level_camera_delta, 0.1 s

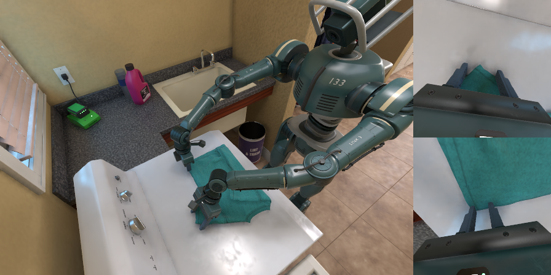R -147 734 535, -1 100 1, 44 1 -90, 28. L -88 732 285, -41 88 -23, -49 0 87, 64. Base. Camera 1686, -5 71 70, 100 8 0

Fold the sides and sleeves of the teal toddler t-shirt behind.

R500504499500500500494 L500503499500500500492 B500500500
